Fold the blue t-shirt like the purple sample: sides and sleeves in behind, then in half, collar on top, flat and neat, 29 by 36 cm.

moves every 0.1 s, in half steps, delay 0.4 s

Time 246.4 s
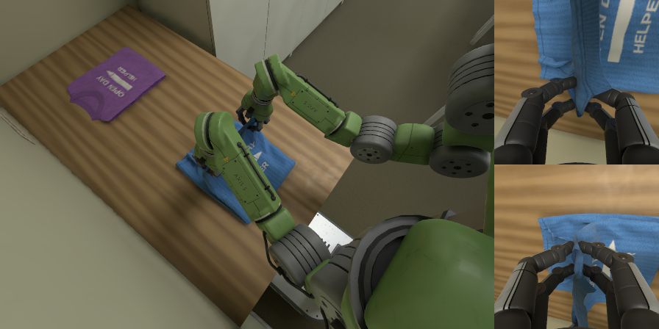C565 R501674367482597515576523440000t519492643i518508643m482508644r482492644e580639329 L470674328482597515576523440000t518508644i518494644m482493644r482509645e525636259

R520498483 L520500483 B512500500
R520500483 L517500483 B511500500
R518500485 L517498483 B510500499
R515498487 L517498486 B510500499
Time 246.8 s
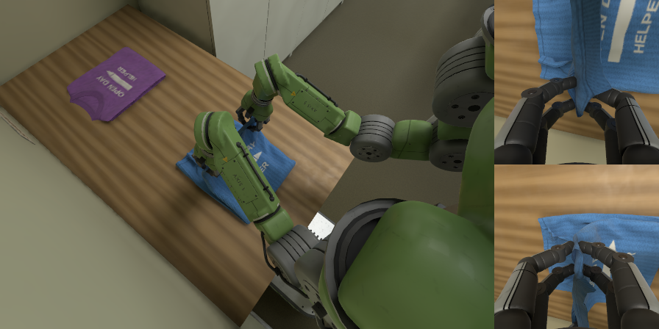C565 R501674367482597514576523440000t519492643i518508643m482508644r482492644e580640331 L470674328482597515577523440000t518508644i518494644m482493644r482509645e524636258

R515500487 L515500490 B509500500
R514498488 L514500488 B509500501
R512500489 L512500489 B508500500
R510498490 L512498489 B507500500
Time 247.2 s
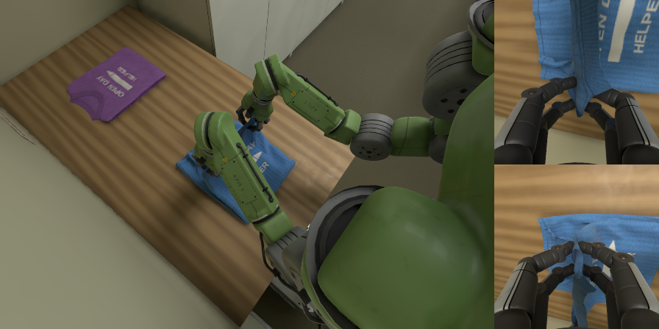C565 R502674367482597514576523439000t519492643i518508643m482508644r482492644e580641332 L471674328482597515576523440000t518508644i518494644m482493644r482509645e523636258

R510500490 L511498492 B505500500
R509498491 L510498493 B505500500
R510498493 L507500493 B504500500
R507498495 L505500494 B504500500
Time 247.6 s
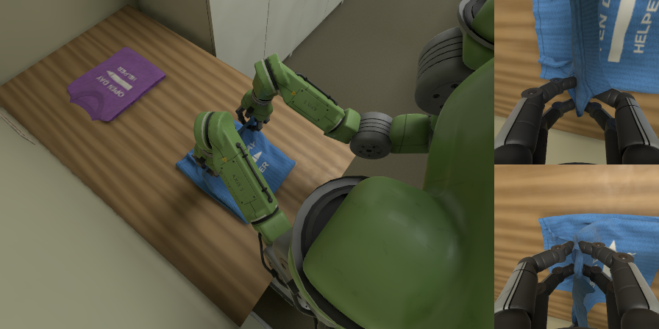C565 R501674367482597514576523439000t519492643i518508643m482508644r482492644e580641333 L470674328482597514577523440000t518508644i518494644m482493644r482509645e522636258

R505500497 L504500495
L503498498
L503498498 B501500500
hold
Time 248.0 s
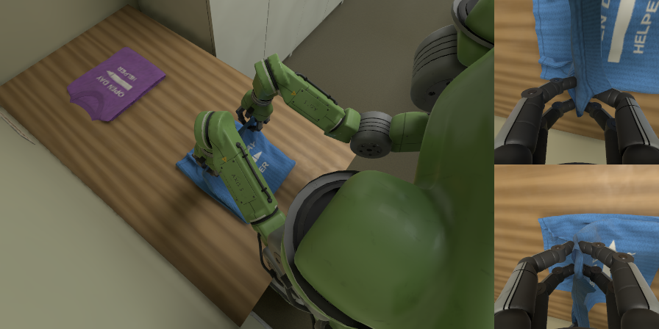C565 R502674367482597514576523439000t519492643i518508643m482508644r482492644e580641334 L470674328482597514577523440000t518508644i518494644m482493644r482509645e522636257

hold
hold
hold
hold
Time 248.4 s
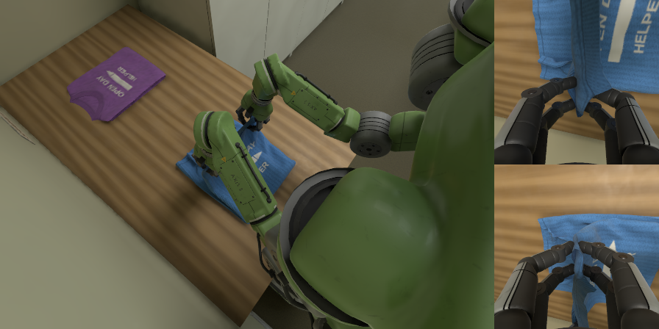C565 R501674367482597514576523439000t519492643i518508643m482508644r482492644e580641334 L470674328482597514576523440000t518508644i518494644m482493644r482509645e522636257

R497504502499500498500 L497504502499500498500
R490512507497500495500 L490512507497500495500e487506519
R485518513495500493500e485498506 L484518512495500493500e481514528
R482520515494500495500e487492506 L483520514495500493500e479518532
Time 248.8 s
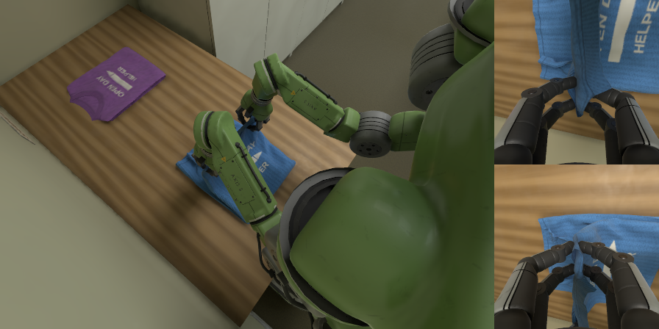C565 R501674367482597514576523439000t519492643i518508643m482508644r482492644e580641334 L470674328482597514577523440000t518508644i518494644m482493644r482509645e522636257

R482520515493500493500e469500515 L482520515494500495500e488508518
R480520514494500492500 L482520515493500493500
R480522517494502492500 L479522515491502491500
R480524517491502491500 L478522518493502490500
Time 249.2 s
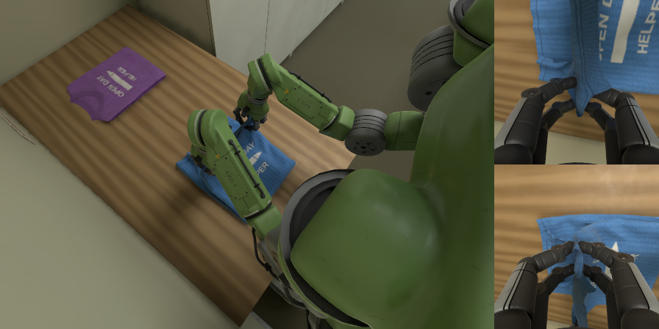C565 R498678369486598511577518439000t519492643i518508643m482508644r482492644e576640336 L467678330486598511577518439000t518508644i518494644m482493644r482509645e518638262

R478526518491500491500 L478526518493500490500
R478526518493500490500 L478526518493500490500
R478526518493500490500 L477524519493500490500
R477524519490500490500 L477524519490500490500
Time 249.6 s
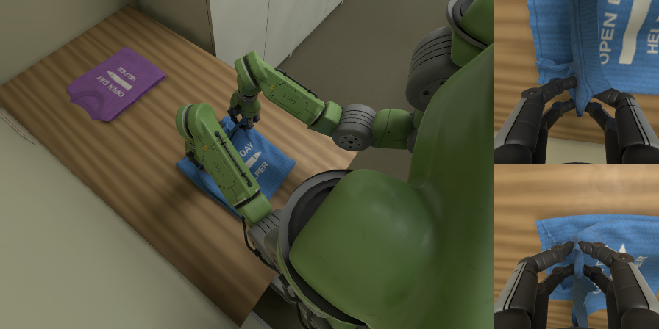C565 R495682372492599507577511438000t519492643i518508644m482508644r482492644e570640339 L464682333491599507578511438000t518508644i518494644m482493644r482509645e514637268

R477524519490500490500 L478526518490500490500
R477524519490500490500 L478526518492500489500
R478524518492500489500 L478524518492500489500
R478522518492500489500 L478522518492500489500
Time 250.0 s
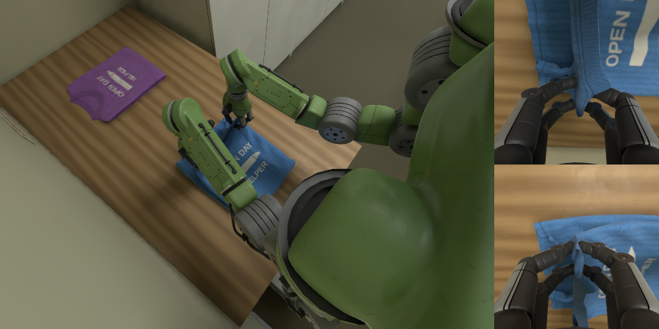C565 R489689376501600500578499437000t519492643i518508644m482508644r482492644e558639345 L458689338500600500578499438000t518508644i518494644m482493644r482509645e505636278

R480522517490500490500 L480520517490500490500
R480520517490500490500 L480520517490500490500
R482518515490500490500 L482518515492500489500
R482516515493500490500 L480518514492500489500
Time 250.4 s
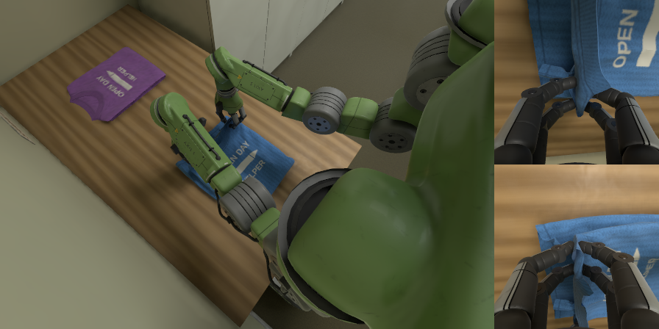C565 R484694380510599493577488438000t519492643i518508644m482508644r482492644e548636351 L453694342509599493578488438000t518508644i518494644m482493644r482509645e497633287

R483516514493500490500 L480516514493500490500
R483514514491500491500 L483514514494500492500
R485512513493500493500 L486512512493500493500
R486510512494500492500 L488510511493500493500
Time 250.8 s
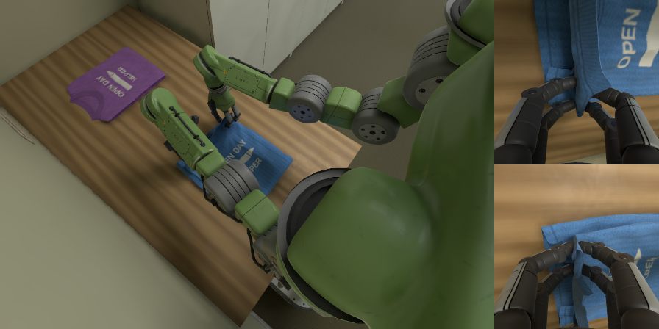C565 R480699384518597486576477439000t519492643i518508644m482508644r482492644e538632357 L449699345518597486576477439000t518508644i518494644m482493644r482509645e488630296

R488510511494500492500 L488508511494500492500
R490508510495500493500 L489508508495500493500
R491506509497500495500 L490506507495500493500
R493504505496500498500 L493504505497500495500
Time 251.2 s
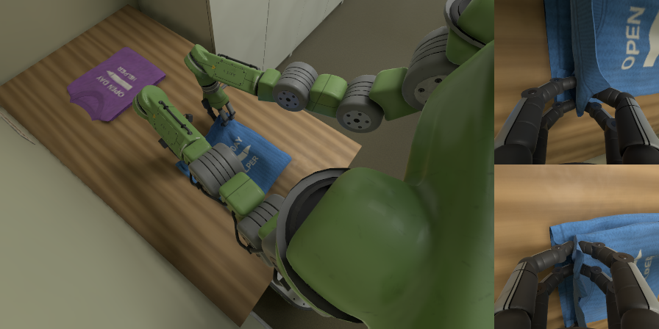C565 R477702386525595480574468441000t519492643i518508644m482508644r482492644e528626363 L446702348524595480574469441000t518508644i518494644m482493644r482509645e481626303

R498500501497500500500 L497500502
L502500499
R504496499
hold
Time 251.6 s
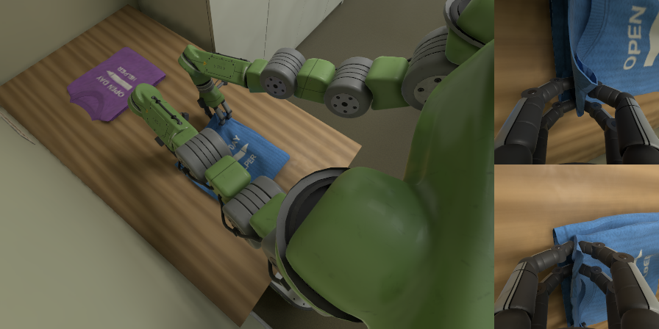C565 R474704388529593477573463442000t519492643i518508644m482508644r482492644e521620368 L443703349529593477572463442000t518508644i518494644m482493644r482509645e475621309

hold
hold
Le497510502
Le497510502
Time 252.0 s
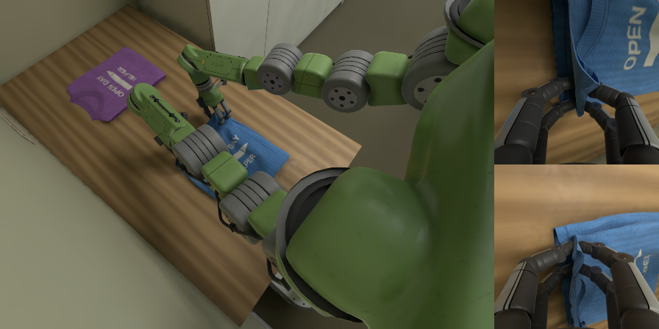C565 R474704389529593476573463442000t519492643i518508644m482508644r482492644e520619368 L443704350529593477573463442000t518508644i518494644m482493644r482509645e475621309

hold
hold
hold
hold
hold
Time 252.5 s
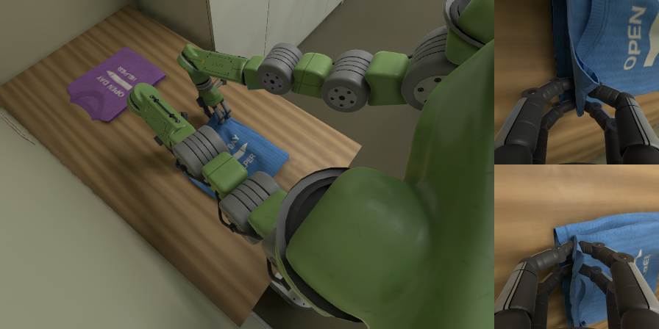C565 R474704389529593476573463442000t519492643i518508644m482508644r482492644e520619368 L443704350529593477572463442000t518508644i518494644m482493644r482509645e475622309

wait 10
R500498500505500504500 L498498501503500505500
R498496501510500510500t500519490i500470482m500470482r500530482 L497496502507500510500t500480488i500529481m500530481r500467479
R498496501511500512500t500506497i500487494m500487494r500513494 L497496502509500513500t500492496i500512494m500513494r500484492
R500498503509500513500t500494502i500504501m500504501r500496501 L497498502511500512500t500504501i500495501m500496501r500502500
R496498505509500513500t500487503i500514503m500514503r500486503 L495498503511500512500t500513503i500485503m500485503r500512502e518528480
R496500505511500512500t499491503i500511503m500511503r500489503 L495498503509500513500t500508502i500488503m500489502r500508501
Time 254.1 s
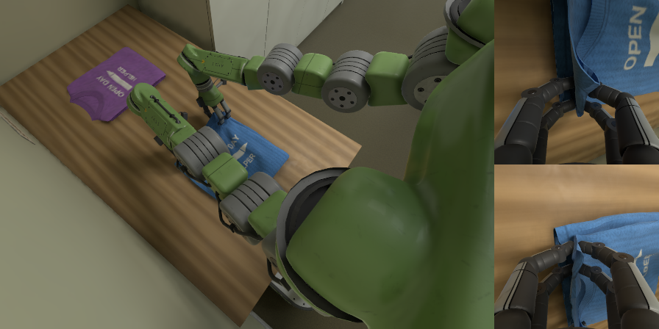C565 R473704389527594479573465441000t519492643i518508644m482508644r482492644e522622366 L442704350527594478573465441000t518508644i518494644m482493644r482509645e476624308

R495498503510500510500t499489502i500513502m500513502r500487502 L495498503509500513500t500510501i500487502m500487501r500512501
R495498503510500510500t500497500i500504500m500504500r500496500 L495498503510500510500t500502500i500496500m500496500r500504500
R493496505509500513500t500494500i500507500m500507500r500493500 L495496506510500510500t500506500i500493500m500494500r500507500
R493496505509500513500t500499500i500502500m500502500r500499500 L493496507509500513500t500503500i500497500m500498500r500503500
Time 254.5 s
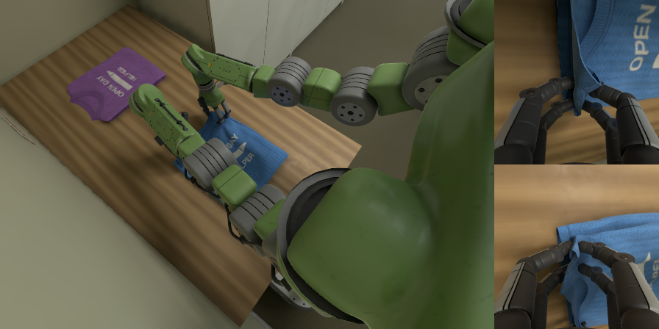C565 R472703390519597484576475440009t519486645i518511645m482511645r482488645e527627364 L441703351520597485576475440007t519513645i518490645m482489645r482512646e480628304

R493494507508500511500t500494500i500507500m500507500r500494500 L493496507509500513500t500508500i500492500m500493500r500508500
R491494509510500510500t500498500i500502500m500502500r500498500 L491494509510500510500t500502500i500498500m500497500r500503500
R488494511510500510500t500493500i500507500m500507500r500493500 L489494508510500510500t500507500i500493500m500493500r500507500
R487494509508500511500t500498500i500502500m500502500r500498500 L489494508508500511500t500502500i500497500m500497500r500502500
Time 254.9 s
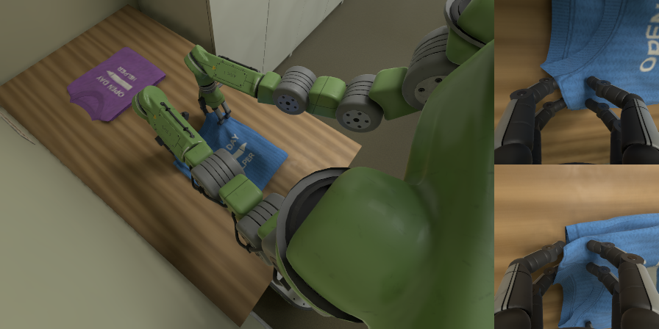C565 R470703391511599491577486438029t518478647i518522646m482522647r482478647e532632361 L439703353512599491577485438026t519521647i518479646m482478646r482521647e483633300

R489494508507500510500t500493500i500507500m500507500r500493500 L489494508507500510500t500508500i500492500m500492500r500507500
R490494510509500509500t500498500i500502500m500502500r500498500 L490494510506500508500t500502500i500498500m500497500r500502500
R490494510507500507500t500493500i500507500m500507500r500493500 L489496508506500508500t500507500i500493500m500493500r500507500
R490494510505500507500t500498500i500502500m500502500r500498500 L488494511507502507500t500502500i500498500m500498500r500503500
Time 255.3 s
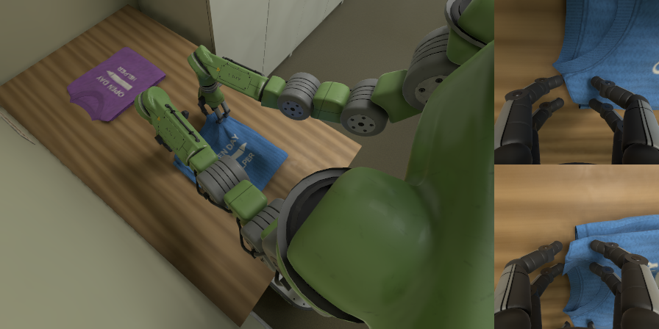C565 R467702394502600499578497438041t518471647i518529647m482528647r482472647e535635359 L436702355502600498578497438041t519529647i518472647m482472646r482529647e486637297

R486494512505500507500t500494500i500507500m500507500r500493500 L486494512506500505500t500507500i500492500m500493500r500508500
R485494513505500507500t500499500i500502500m500502500r500497500 L485492513503500505500t500502500i500497500m500498500r500503500
R485492513503500505500t500493500i500507500m500507500r500493500 L485492513503500505500t500507500i500493500m500493500r500507500
R485492513503500505500t500498500i500502500m500502500r500498500 L485492513505500507500t500502500i500498500m500497500r500502500
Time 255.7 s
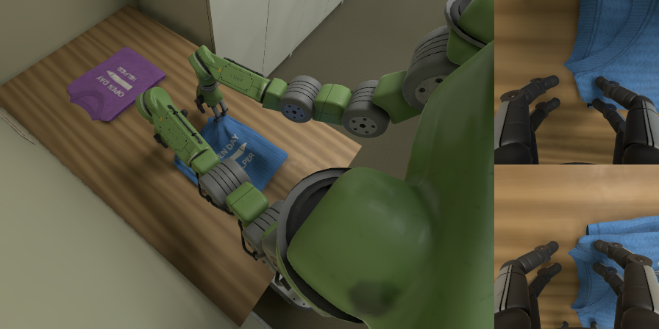C565 R464701396496600504578505438052t518466647i518534647m482533647r482467647e535636358 L433702357496600503578505438052t519535647i518466647m482466646r482534647e487638297

R486492512503500505500t500493500i500507500m500507500r500493500 L485494510503500505500t500507500i500493500m500492500r500507500
R487490509503500505500t500498500i500502500m500503500r500497500 L486490512503500505500t500502500i500497500m500497500r500503500
R489490508503500505500t500493500i500507500m500508500r500492500 L489490508503500505500t500507500i500493500m500493500r500507500
R491492509t500494500i500506500 L490490507
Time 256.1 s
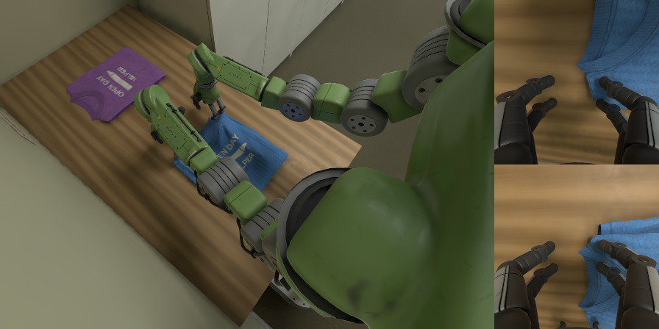C565 R461700399493600506578510438062t518461647i518539647m482538647r482462647e534635359 L430700360493600506578510438063t519540647i518460647m482461646r482539647e486637298

R493486507504500502500 L492486506504500502500t500504500
R492480506502500503500 L493482507502500503500
R493478505502500503500 L496478505502500503500
R496474505502500503500 L496472505502500503500
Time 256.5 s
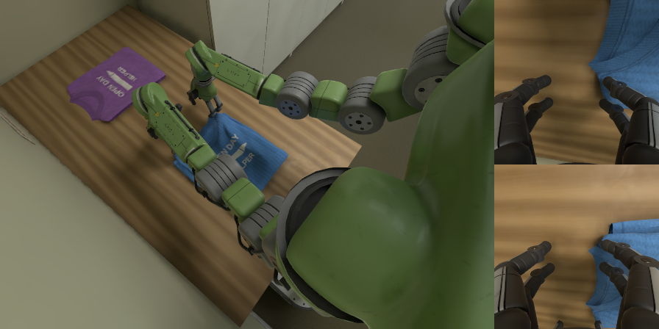C565 R458699401490599508577513438069t518457647i518542647m482543647r482457647e533635360 L427699363490599508577513438072t519544647i518456647m482456647r482544647e485636299

R497472502 L495472503
R497472502501500502500 L495470503501500502500
R498480501 L498480501501500502500
hold
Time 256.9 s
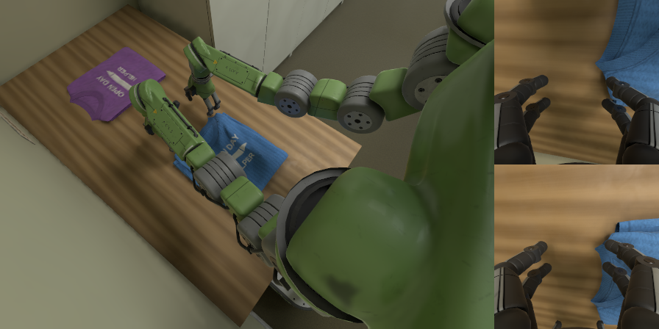C565 R456695403488599510577516438079t518452647i518547647m482547647r482453647e532633361 L425695364488599510577516438079t519548647i518453647m482452647r482547647e484634300

R502498499
hold
R503496498t500497500i500503500m500503500r500497500 L502496499t500502500i500497500m500497500r500503500
R508492497t500492500i500509500m500509500r500491500 L504490495t500508500i500492500m500492500r500508500
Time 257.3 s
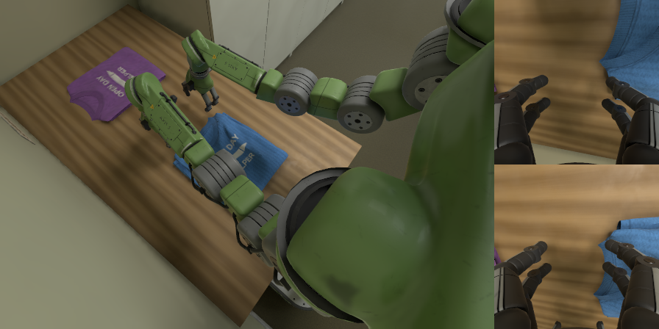C565 R455691404486599511577517439079t518452647i518547647m482547647r482453647e532632361 L424691365486599511577517438079t519548647i518452647m482452647r482547647e484633300

R512484496501500502500t500487500i500514500m500514500r500486500 L509484491t500513500i500487500m500487500r500514500
R517478496t500483500i500517500m500517500r500483500 L512480489501500502500t500517500i500483500m500483500r500517500
R520476493t500482499i500518499m500518499r500482499 L515478487t500519500i500482500m500482500r500518500
R523474491501500502500t500490500i500513499m500513499r500487499 L517472486t500513500i500486500m500486500r500514500
R526472492t500493499 L517472483
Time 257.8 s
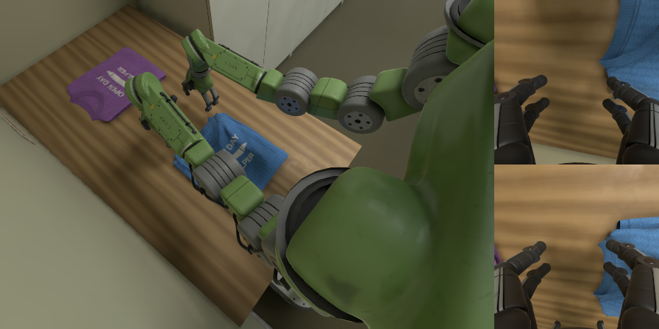C565 R455690404487599511577517438090t518447647i518553647m482553647r482448647e533632360 L424690365486598511577517438089t519553647i518448647m482448647r482552647e484633300

R529470489t500497500i500503500r500497500 L522470479501500502500r500502500e514510485
R532468490t500499500 L525468477e517512483
R537466486501500502500 L529466475501500502500
R540464484 L529466472
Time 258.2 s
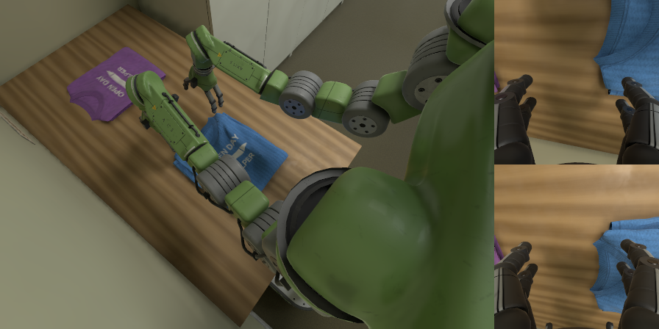C565 R459686403485598511577519439126t518428647i518571646m482571647r482429647e536634359 L426686362486598511577518439126t519573647i518428647m482428647r482572647e486634298

R543464482503500500500 L531466468500500500500
R543462482 L531462468501500502500
R547464479 L535464466
R548464478500500500500 L537464462
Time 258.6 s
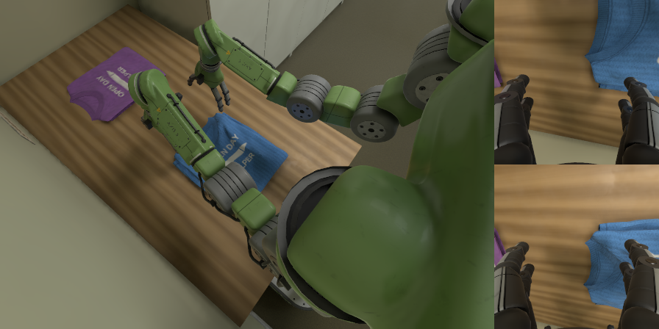C565 R465679401484598512577520439126t518426647i518574646m482574646r482425646e541635357 L431679358484598512576520439126t519574647i518426647m482426647r482574647e491636293

R552466476 L537464459500500500500
R553466475501500502500 L539464458
R555466474 L542466456500500500500
R556468472 L541468454501500502500
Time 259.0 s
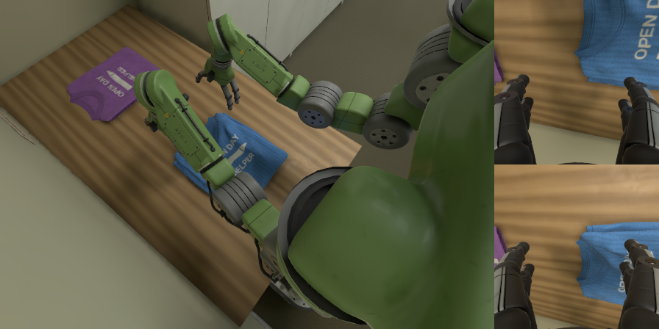C565 R476671396483598514576522439126t518426647i518574646m482574646r482426647e551636352 L439671351483598514576522439126t519574647i518426647m482426647r482574647e497636286

R554470472 L539470455
R552472473500500500500 L538472456
R549476475 L536476460
R544478476502500499500 L534478461500500500500
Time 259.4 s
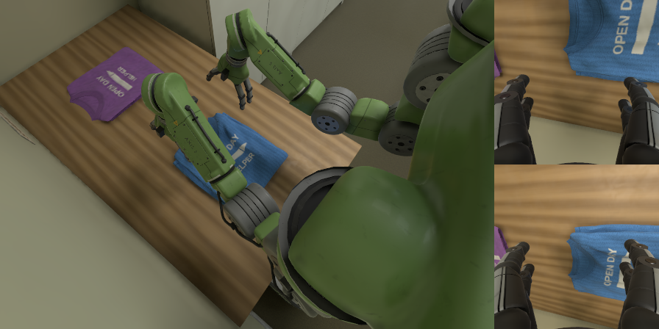C565 R487663391482597514576523439126t518426647i518574646m482574646r482426647e560636347 L447663342482597514576523439126t519574647i518426647m482426647r482574647e504636278

R541480478 L530480466e522500475
R535484480500500500500 L526484472e516504481
R521490488 L515490482
hold
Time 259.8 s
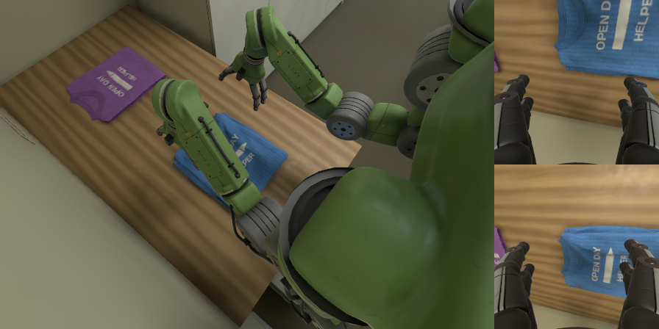C565 R497658386481597515576524439126t518426647i518574646m482574646r482426647e568634342 L455658333481597515576524439126t519574647i518426647m482426647r482574647e511634271

hold
hold
hold
L503498498
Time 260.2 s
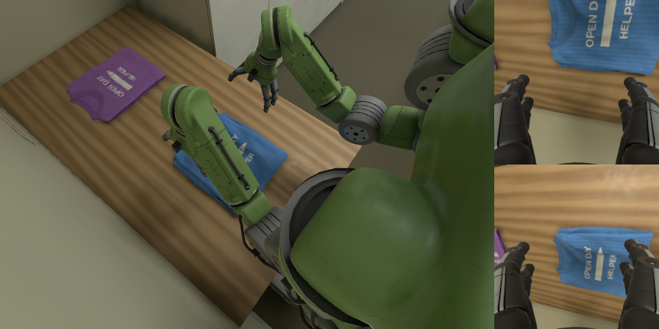C565 R503655383480597515576525440126t518426647i518574646m482574646r482426647e572634340 L459655328481597515575524439126t519574647i518426647m482426647r482574647e513634268

hold
L503498498
L503500498
hold
